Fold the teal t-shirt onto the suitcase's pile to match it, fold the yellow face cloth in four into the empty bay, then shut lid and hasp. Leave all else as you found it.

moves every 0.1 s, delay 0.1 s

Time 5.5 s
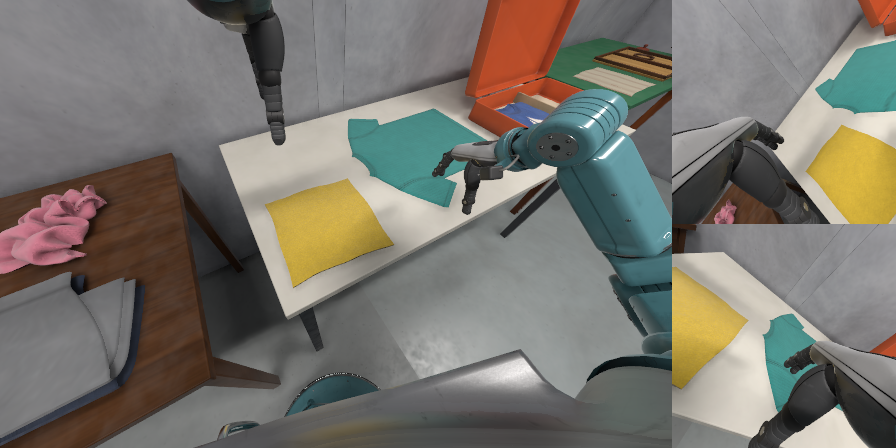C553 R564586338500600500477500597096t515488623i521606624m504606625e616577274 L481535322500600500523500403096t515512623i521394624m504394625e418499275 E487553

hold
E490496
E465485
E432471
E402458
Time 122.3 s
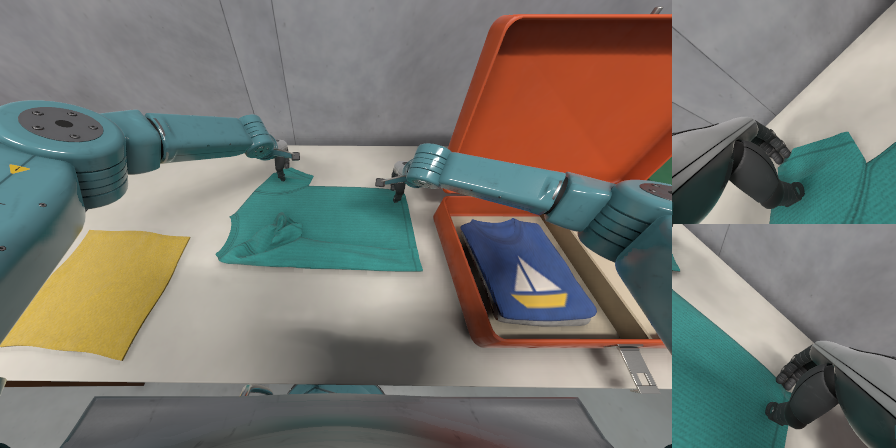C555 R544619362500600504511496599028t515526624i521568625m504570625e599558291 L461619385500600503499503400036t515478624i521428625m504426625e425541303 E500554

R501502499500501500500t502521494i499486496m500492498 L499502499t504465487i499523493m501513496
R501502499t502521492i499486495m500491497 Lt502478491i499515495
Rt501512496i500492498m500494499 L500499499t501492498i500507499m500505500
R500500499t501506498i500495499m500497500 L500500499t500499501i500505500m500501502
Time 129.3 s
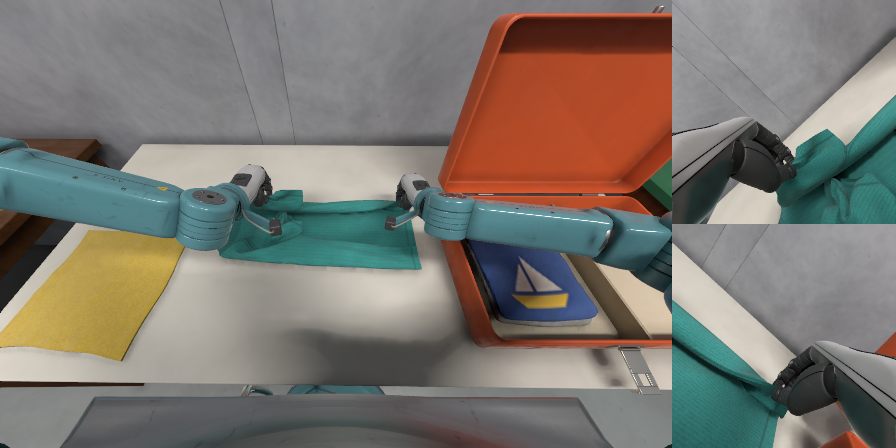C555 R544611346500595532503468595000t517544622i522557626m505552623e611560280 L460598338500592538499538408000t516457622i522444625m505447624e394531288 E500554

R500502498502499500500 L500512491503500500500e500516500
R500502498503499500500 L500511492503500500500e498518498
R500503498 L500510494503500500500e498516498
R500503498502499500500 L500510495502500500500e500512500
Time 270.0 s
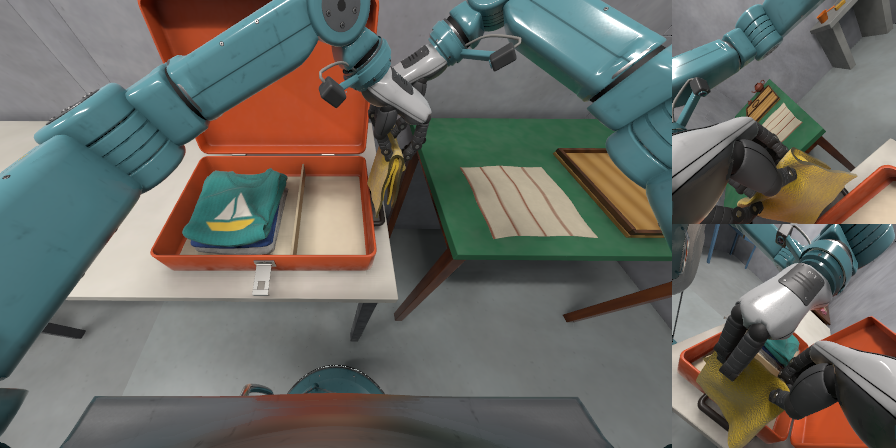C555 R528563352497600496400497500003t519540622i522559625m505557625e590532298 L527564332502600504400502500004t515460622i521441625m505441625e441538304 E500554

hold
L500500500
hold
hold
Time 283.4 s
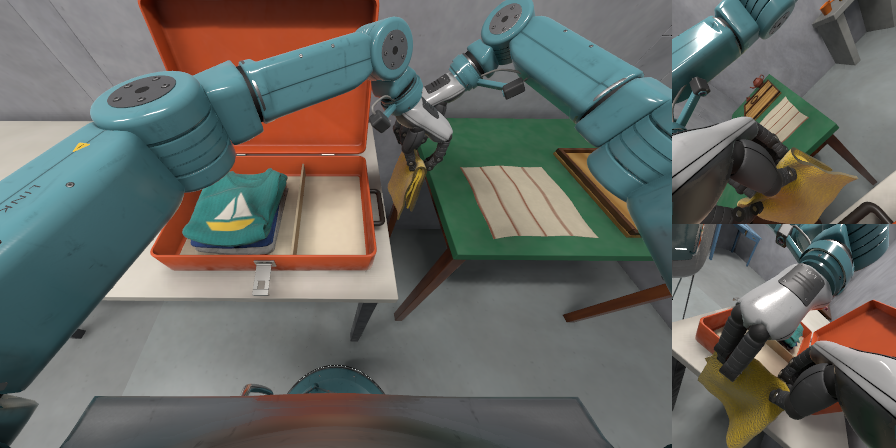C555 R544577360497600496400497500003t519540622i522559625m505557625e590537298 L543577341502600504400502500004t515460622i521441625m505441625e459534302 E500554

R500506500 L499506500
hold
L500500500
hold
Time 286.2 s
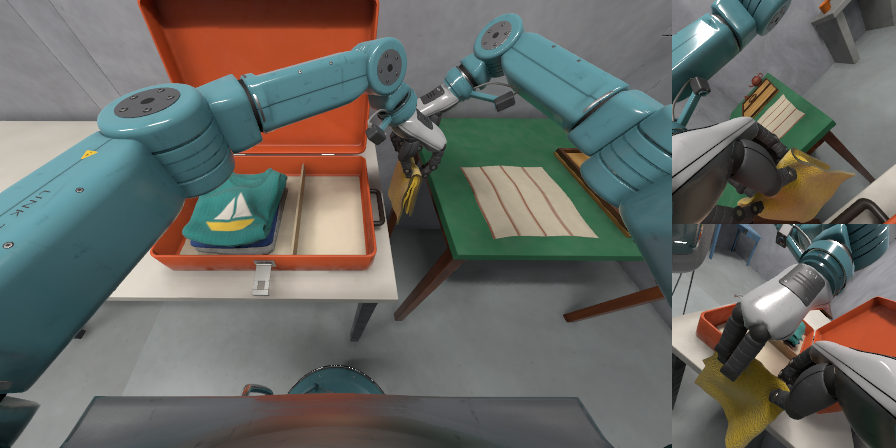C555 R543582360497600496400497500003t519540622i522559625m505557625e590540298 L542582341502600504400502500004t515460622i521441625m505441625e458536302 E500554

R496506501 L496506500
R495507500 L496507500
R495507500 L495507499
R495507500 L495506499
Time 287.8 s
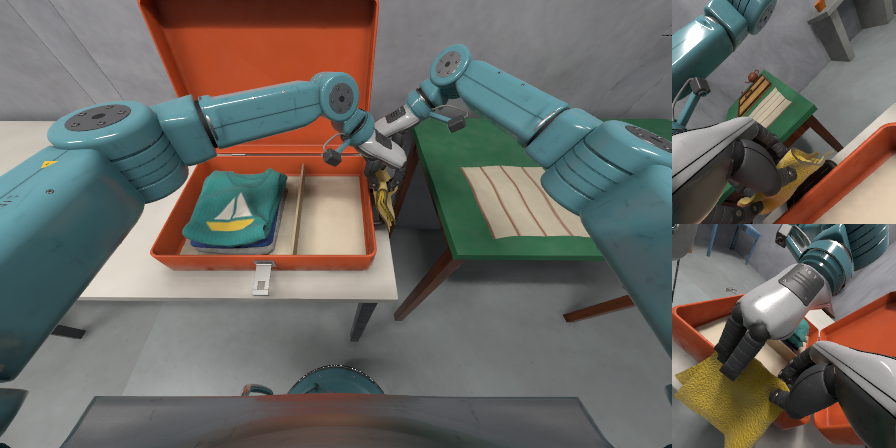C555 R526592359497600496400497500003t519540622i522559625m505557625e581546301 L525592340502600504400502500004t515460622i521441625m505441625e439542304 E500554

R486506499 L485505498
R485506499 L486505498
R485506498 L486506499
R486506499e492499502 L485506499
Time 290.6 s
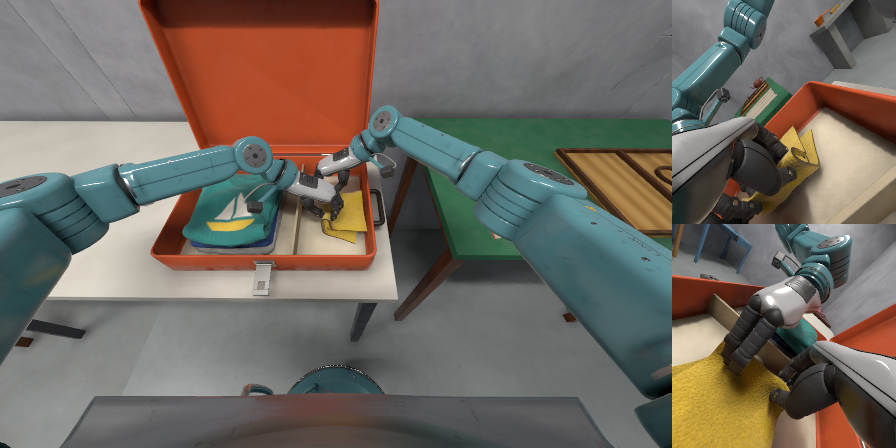C555 R496611354484599496401484501002t519541622i522560626m503556625e566559301 L495611335517598505401517501004t515459622i521441625m506441625e407557293 E500554

R495501498500500502500 L495501498500500499500
R495501499500500502500 L495500498
R496500499500500502500 L495500498500500499500
R496501499500500502500 L496500499
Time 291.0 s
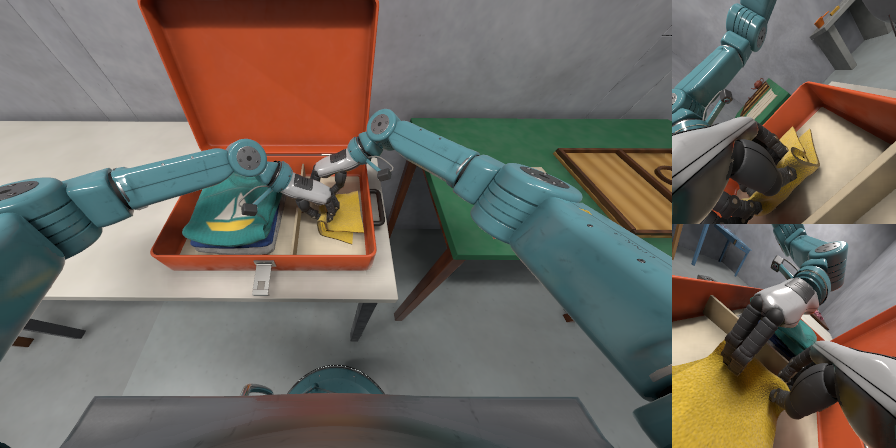C555 R494611353482598495402482500002t519541622i522560626m503556625e565560300 L492611334518598505402518501004t515459622i521441625m506441625e405558292 E500554

R497501499 L497500499500500499500
R497500499500500501500 L497500499
R498500499 L498501499
hold
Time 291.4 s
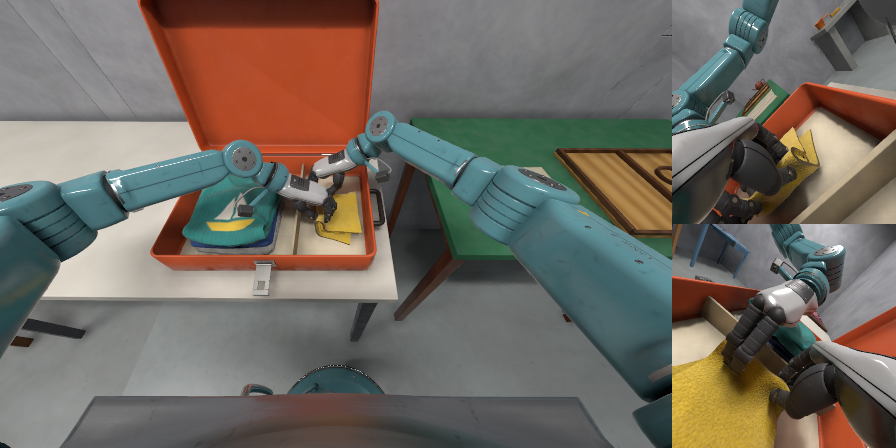C555 R492611353480598496402480500002t519541622i522560626m503556625e565560300 L491611334519598505402519501004t515459622i521441625m506441625e404559291 E500554

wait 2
R500500500500500499500 L499499500500500498500
R500499500500500498500 L499498500500500497500
R500498500500500497500 L499498500500499496500
R500498500500500496500 L500498500500499495500
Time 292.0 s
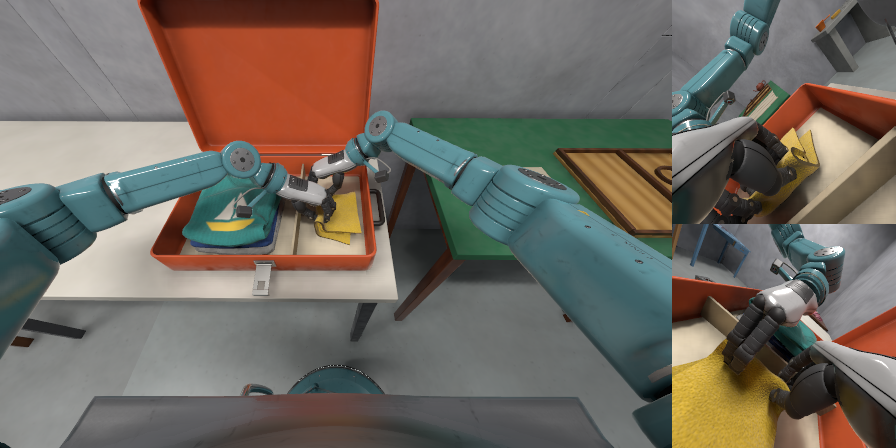C555 R492611353481598496402481501002t519541622i522560626m503556625e565560300 L491611334521598505402521501004t515459622i521441625m506441625e403559290 E500554

R499497500500500496500 L499498500500500494500
R499497500501500496500 L499498500500500494500
R499497500501500495500 L499498500500500493500i498528486e496504495
R499497500500500495500t502536479 L499498499500500493500
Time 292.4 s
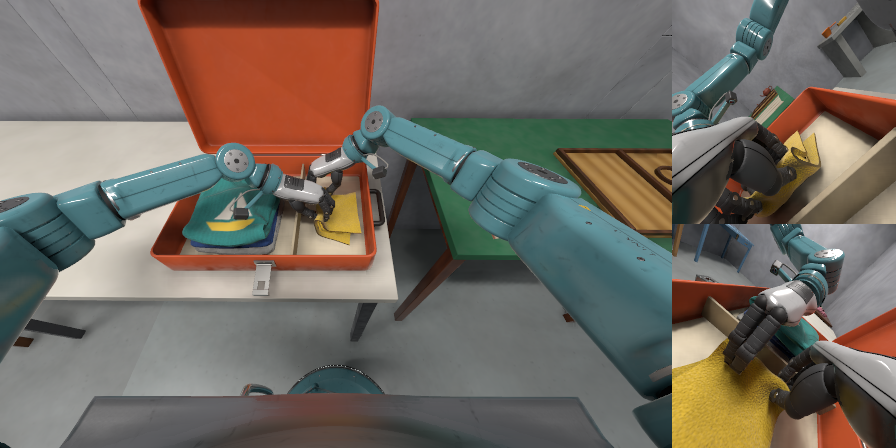C555 R492610353487599496401487500002t519541622i522560626m503556625e564558301 L491610334529596505404529500004t515459622i521440625m506441625e401562288 E500554

R499497500500500495500 L499498499500500493500m499516492
R499498500500500495500 L499498500500500492500
R499497501500500495500 L499498500500500492500
R499497501500500495500 L499498500500500492500
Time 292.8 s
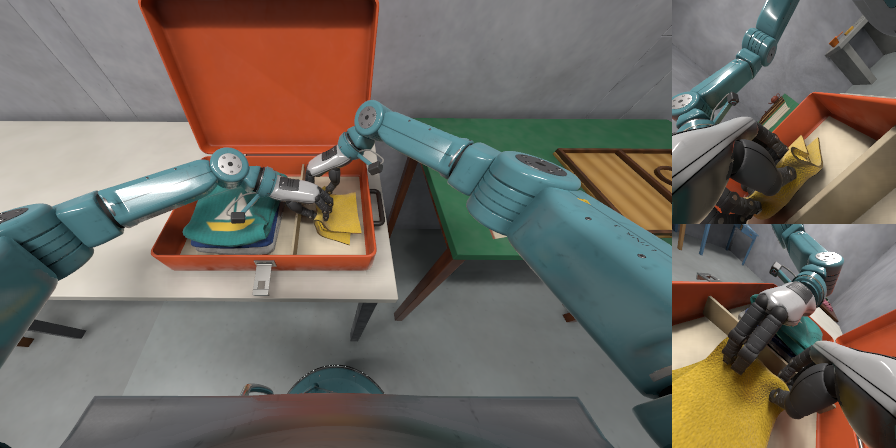C555 R492609353494600496400494500002t519541623i522560625m503556624e562555302 L491609334539592505408539500003t515459622i522440625m503440626e400565286 E500554

R499497500500500495500 L499498500500500492500
R499498500500500495500i497471486 L498498500500500492500
R498498500500500496500 L498498500500500493500
R498498500500500496500 L498498500500500493500
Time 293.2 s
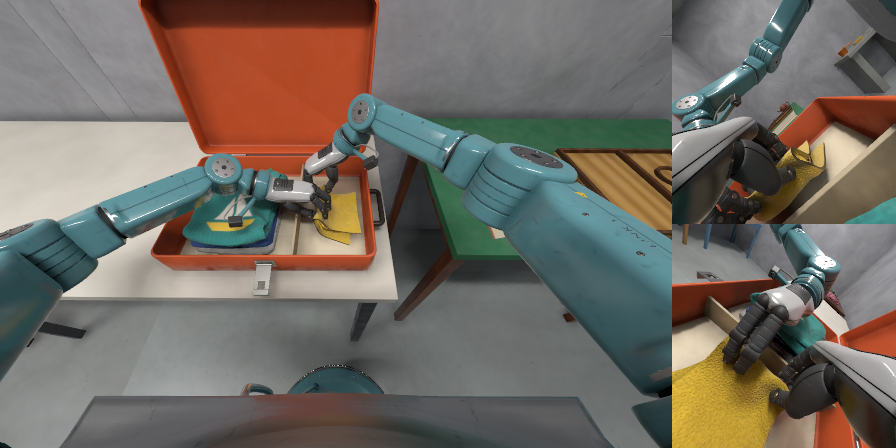C555 R492608353501600496400501500002t519540623i522559625m503556624e559553302 L491608334549587504413549500003t515459622i522440626m503440626e399569283 E500554

R499498500500500496500 L498498500500500493500
R498498500500500496500t502537478i498471485 L498499500501500493500
R498498500500500497500 L498499499501500494500
R498498500500500497500 L498499499500500495500t506465480
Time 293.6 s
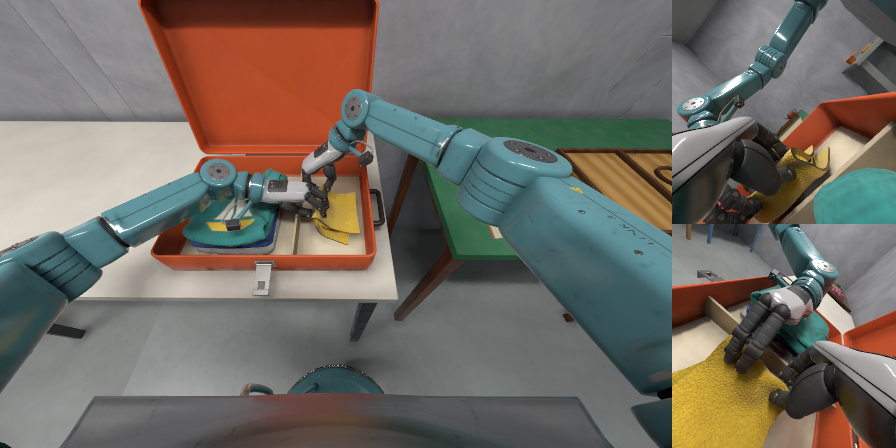C555 R491607353507600496400507500002t519540623i521559626m503555624e556551303 L490607334557582505418557501003t515458622i522440626m503440626e399573280 E500554

L499499500500500496500
R499499500501500498500 L499500500500500496500
hold
R500500500500500499500
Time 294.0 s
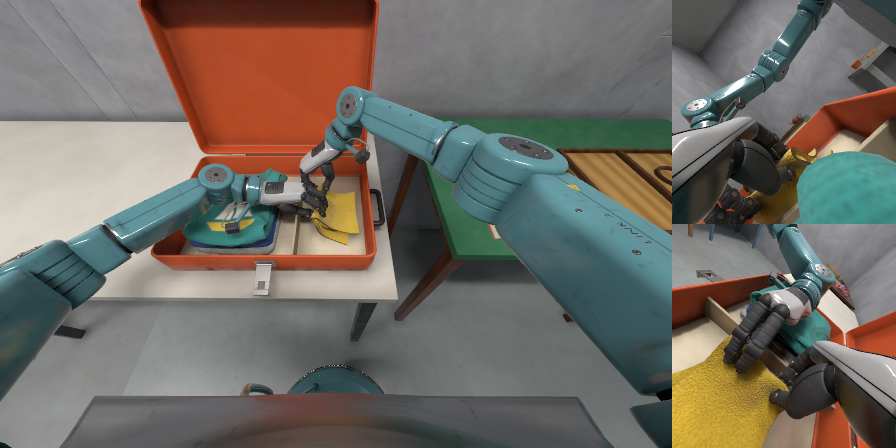C555 R491607353510599496401510500002t518540623i521559625m503555624e554550303 L490607334562578505422563501003t515458622i522440626m503440626e399576278 E500554

hold
hold
R500495501500500501500e503495501 L500495500
R501490501500500502500e506493502 L501490500
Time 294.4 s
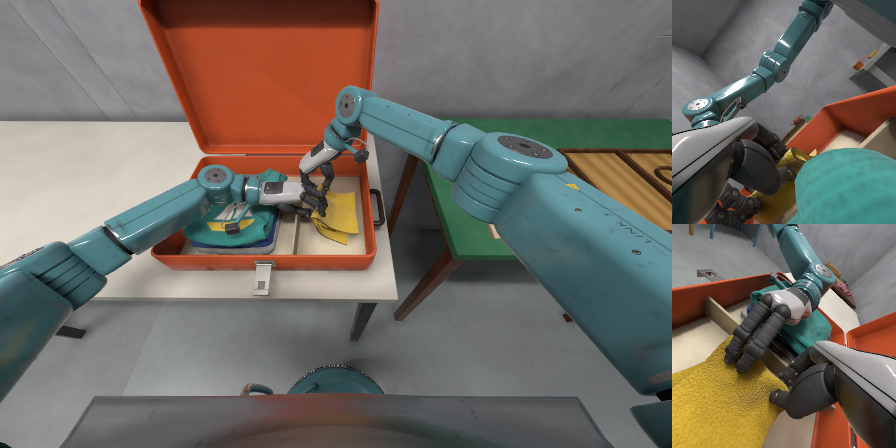C555 R491607353511599496401511500002t518540623i521559625m503555624e554550303 L490607334563578505422563501003t515458622i522440626m503440626e399576278 E500554

R502487502500500503500 L501487501
R502486501500500503500 L501485501
R502484502500500503500 L501483501
R503482502500500504500 L502482501e496489504
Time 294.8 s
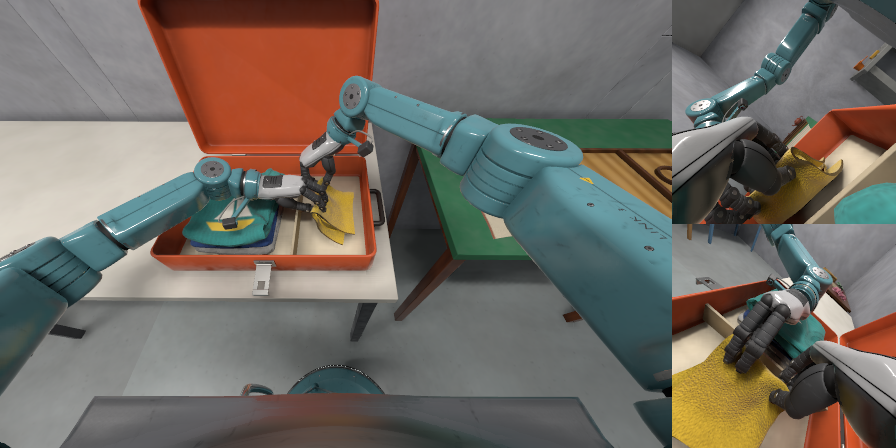C555 R491601353507600496400507500002t518540623i521559626m503555624e556547303 L490602334563578505422563501003t515458622i522440626m503440626e398574279 E500554

R504481502500500504500 L503481501
R505480502500500504500 L505480501
R505480502500500505500 L505479501
R507479502500500505500 L506479502
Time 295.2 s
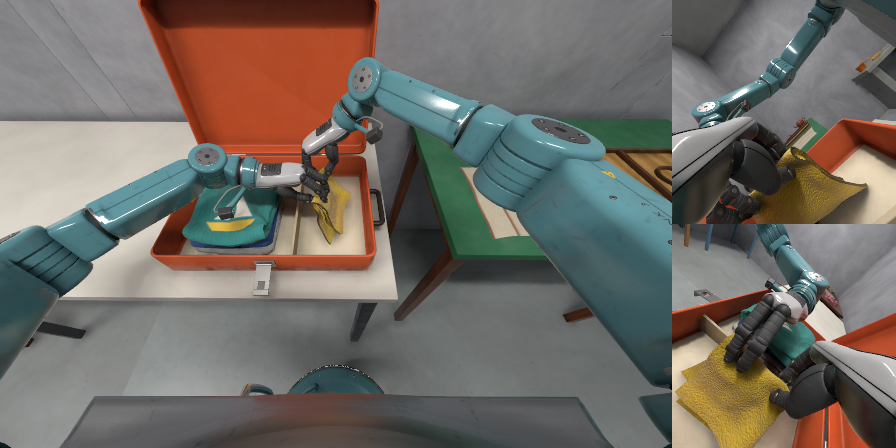C555 R493593354501600496400501500002t518540623i521559626m503555624e560545304 L491594335563578505422563501003t515458622i522440626m503440626e397570281 E500554

R509478502500500505500 L507478502
R510477503500500505500 L510476502
R513476503500500506500 L513475503
R516475503499500506500e517491499 L515474503e506485512
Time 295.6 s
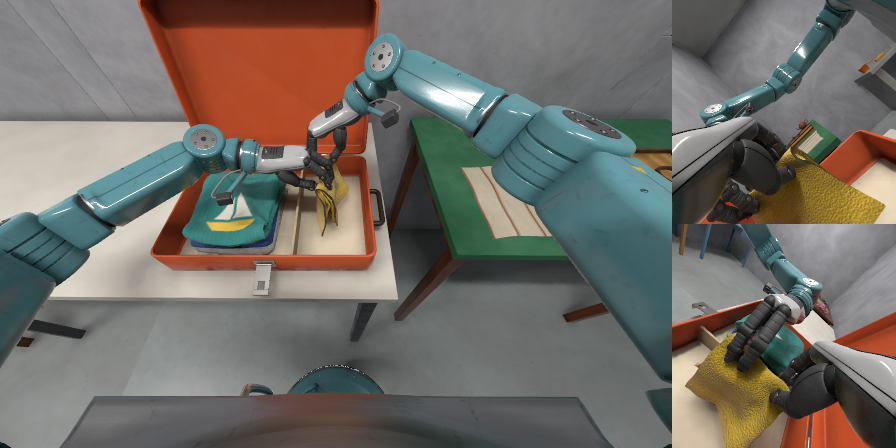C555 R496584355494600496400494500002t518540623i521559626m503555624e566542304 L494584336563578505422563501003t515458622i522440626m503440626e398566284 E500554

R519475503499500505500 L517474503
R520476503500500505500 L519476503
R521480503500500505500 L521480503
R523484503500500505500 L522483503
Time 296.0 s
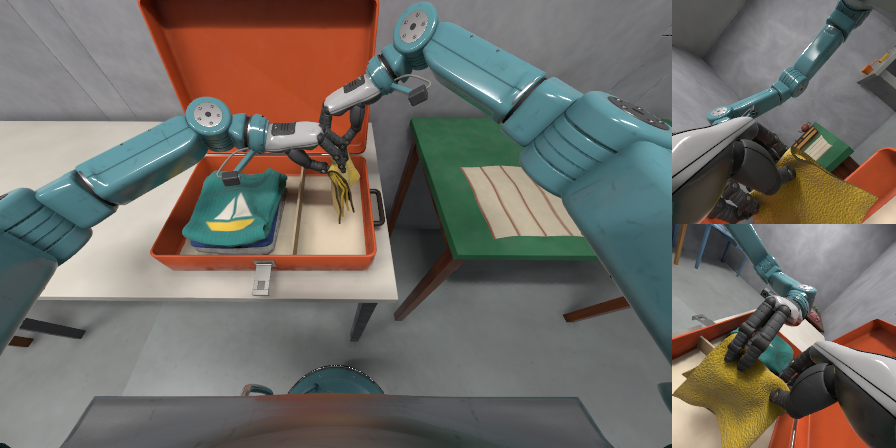C555 R503573356486599496401486500002t518541623i521560626m503555624e573539303 L502574337563578505422563501003t515458622i522440626m503440626e402560289 E500554

R523490503500500504500 L523489503
R524495503500500504500 L523495502
R527500503499500504500 L526499502e518495510
R530501503499500503500 L529500503
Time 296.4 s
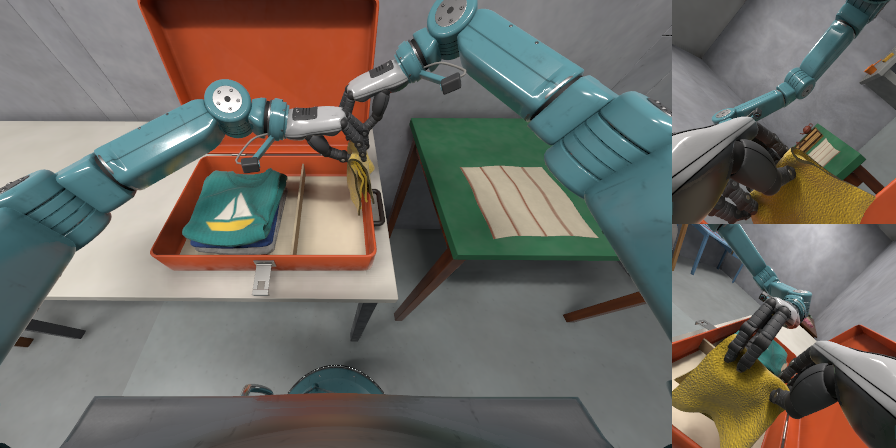C555 R514568357479598496402479500002t518541623i521560626m503556625e582540301 L513569338563578505422563501003t515458622i522440626m503440626e410557295 E500554

R532502503500500503500m502487493 L531501502
R532502503500500503500 L532502502
R532504502500500503500e516501494 L531503502
R530504502i499470485e514500495 L530503502
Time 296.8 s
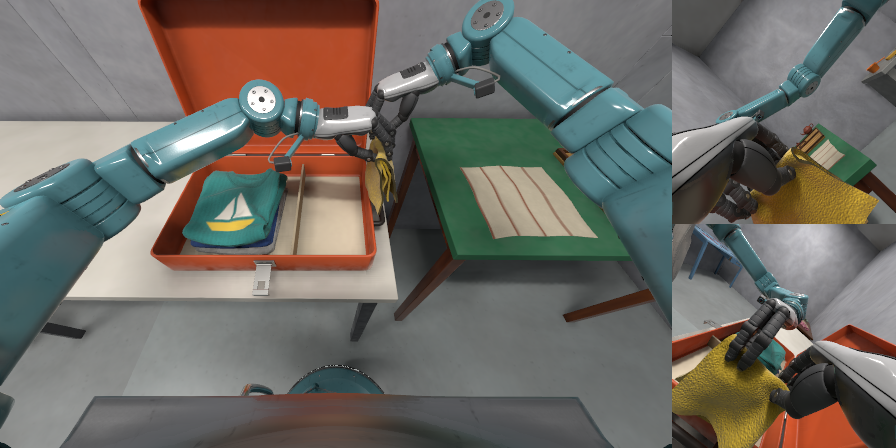C555 R526569358475597496403475500002t518541623i521560626m503556625e587541300 L524569339563578505422563501003t515458622i522440626m503440626e418556298 E500554

R527503502500500501500 L527503502
R523504502500500501500 L523504502
R519505501500500501500 L518504501
R514505501500500501500 L514505500
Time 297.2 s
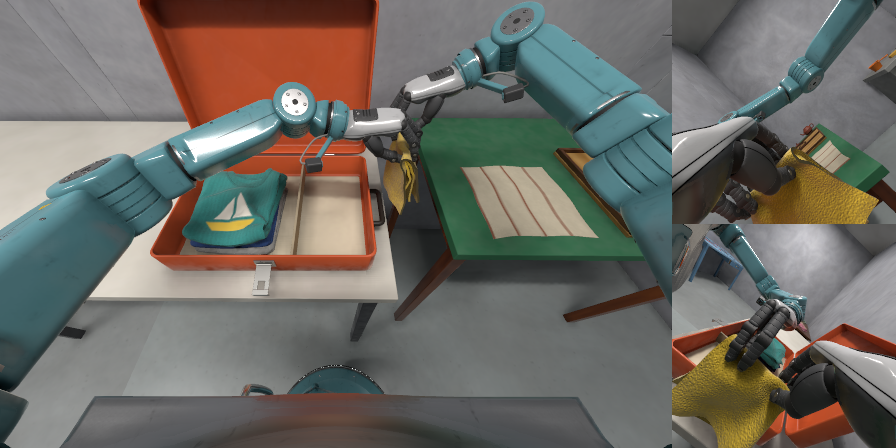C555 R537571359472596496404472500002t518541623i521560626m503556625e592542297 L536571340563578505422563501003t515458622i522440626m503440626e429556301 E500554

R509506501 L509506500
R506508501t503536479 L506508500
R504511500 L504511500
R503514500 L503514500e503505499
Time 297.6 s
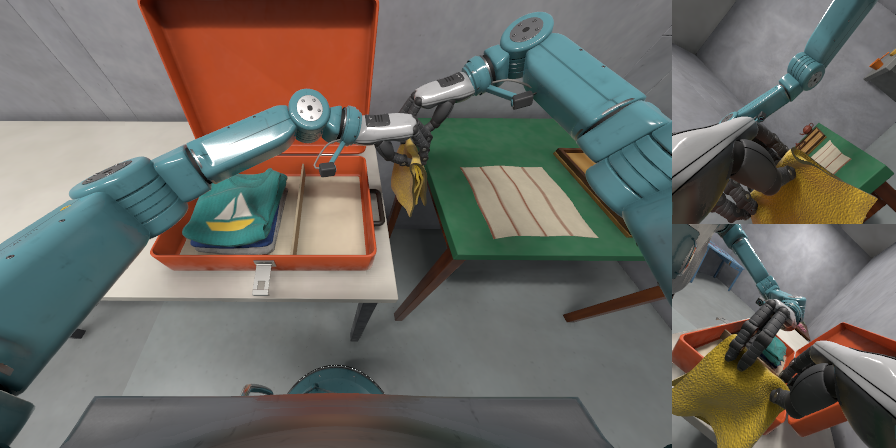C555 R542573359471596496404471500002t518541623i521560626m503556625e593543297 L540573340563578505422563501003t515458622i522440626m503440626e433558301 E500554

R502515500 L502514500
R501513500 L501512500
R501508500 L501507500
L500503500
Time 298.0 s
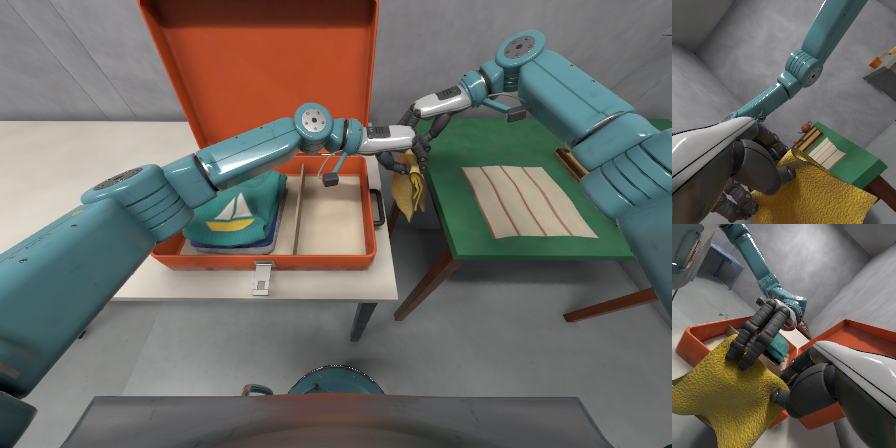C555 R543579359471596496404471500002t518541623i521560626m502556625e593546296 L541579340563578505422563501003t515458622i522440626m503440626e434560300 E500554

hold
hold
hold
hold
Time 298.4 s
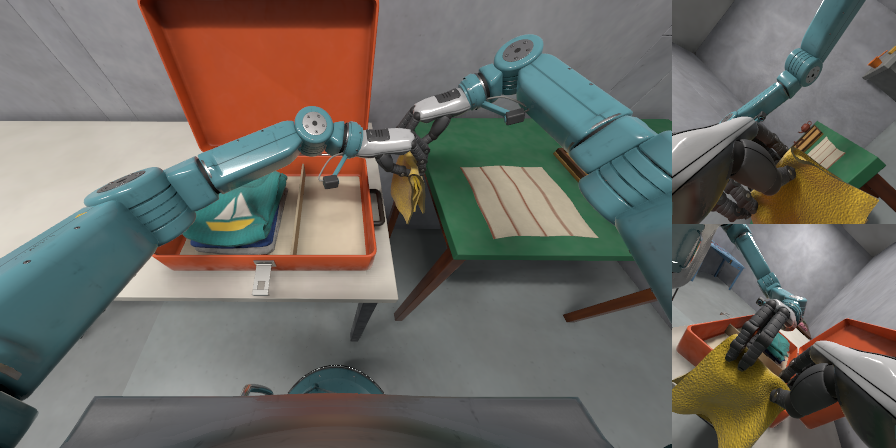C555 R543580359471596496404471500002t518541623i521560626m502556625e593546296 L541580340563578505422563501003t515458622i522440626m503440626e434561300 E500554

hold
hold
hold
hold
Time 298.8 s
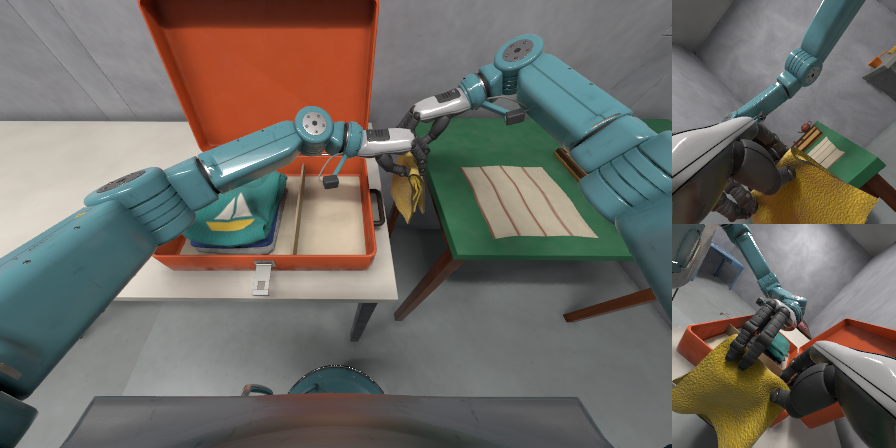C555 R543580359471596496404471500002t518541623i521560626m502556625e593546296 L541580340563578505422563501003t515458622i522440626m503440626e434561300 E500554

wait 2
R499502502500500499500 L500502502
R499504504 L500504504
R499505505500500498500 L500505505
R499506505500500497500 L500506505
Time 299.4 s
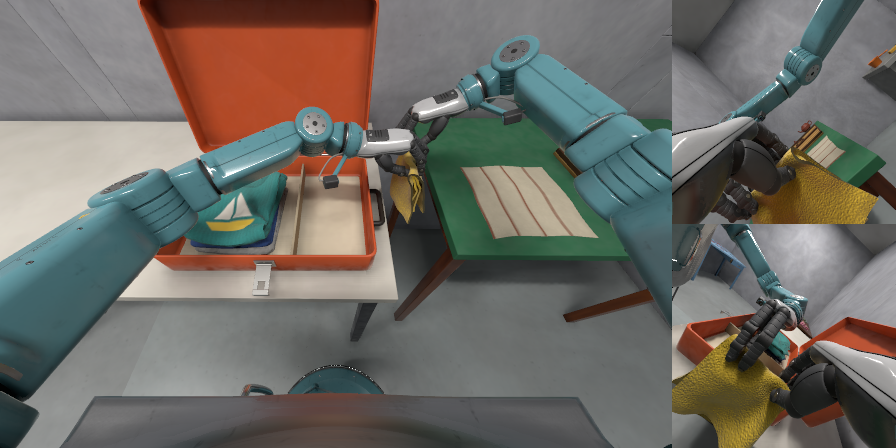C555 R543581360473596496404473500002t518541623i521560626m502556625e592546297 L541581341563578505422563501003t515458622i522440626m503440626e435562300 E500554

R499506505500500497500 L499506504
R499506506500501497500 L499507505
R498506506500501497500 L499507505
R498507505500500496500 L499507504
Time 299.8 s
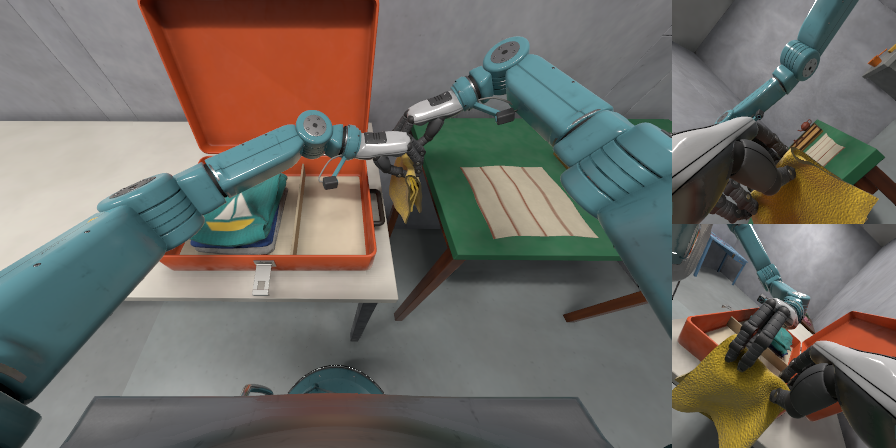C555 R543584363477597495403477501002t518541623i521560626m503556625e587545299 L541584344563578505422563501003t515458622i522440626m503440626e437564299 E500554

R498507504 L499506504
R498506503501500497500 L498506503
R498506502501500497500 L498506502
R497505501500500497500 L497505501
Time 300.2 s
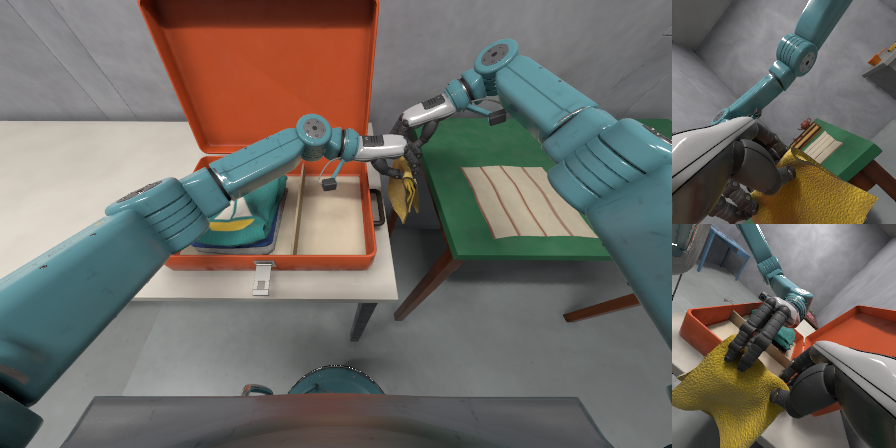C555 R542586364481598496402481500002t518541623i521560626m503556625e584545300 L540586345563578505422563501003t515458622i522440626m503440626e438565299 E500554

R495505499500500498500t503537478 L496504499
R493504497500500498500 L494504497
R491504495500500498500 L491504495
R488504494500500498500 L487504493
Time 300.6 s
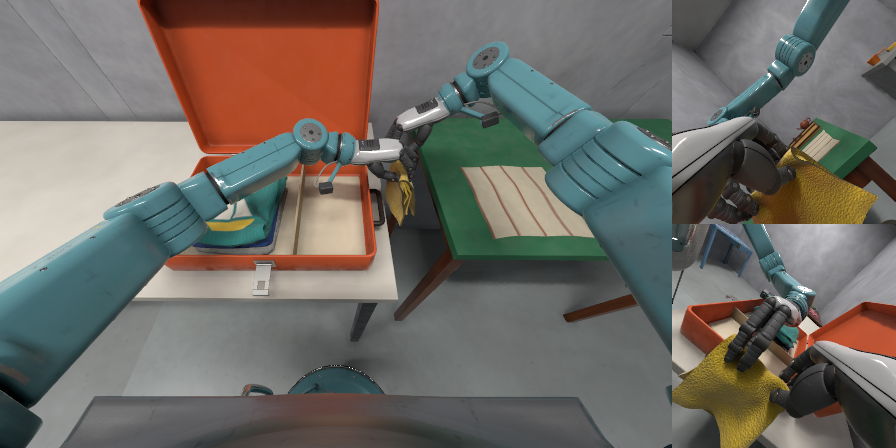C555 R540588363485599496401485500002t518541623i520560626m503556625e583546300 L538588344563578505422563501003t515458622i522440626m503440626e437566298 E500554

R485504493i499469484e507501497 L485504492
R484503492500501499500e507501497 L484503491
R483502491500501499500 L484503491
R483504492500500499500 L483503492
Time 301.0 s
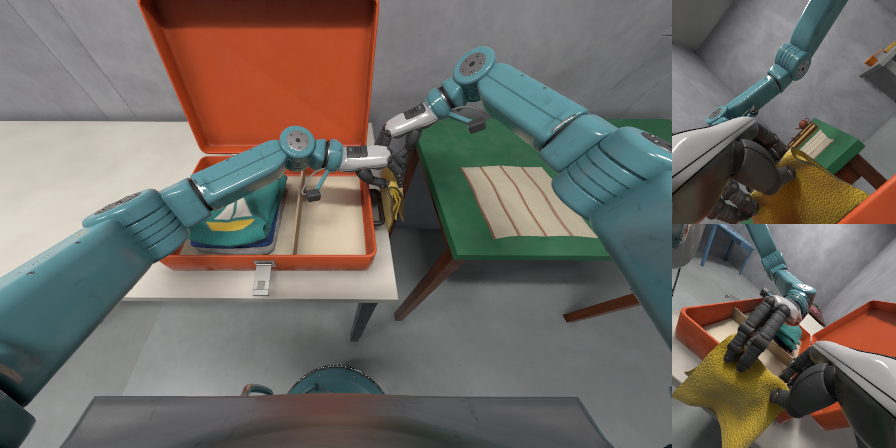C555 R533590360487599496401487501002t518541623i521560626m503556625e586547299 L532590341563578505422563501003t515458622i522440626m503440626e429568297 E500554

R484504494500500499500 L484504493
R484505494500500498500 L484504494e484501496
R484505495 L485505495
R484505495500500499500 L484505495
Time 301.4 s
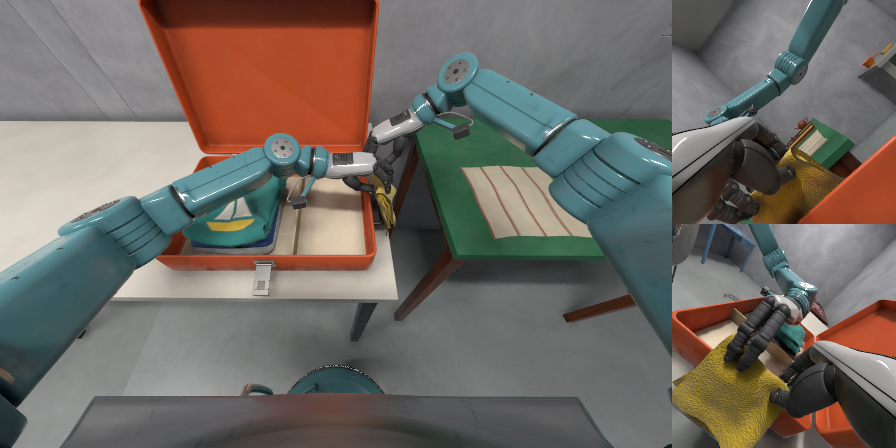C555 R527592357489599496401489501002t518541623i521560626m503556625e586548299 L525592338563578505422563501003t515458622i522440626m503440626e422570294 E500554

R484506496500500499500 L484506495
R484506496 L484506496
R484506497500500499500 L484506497
R484506497 L485506497
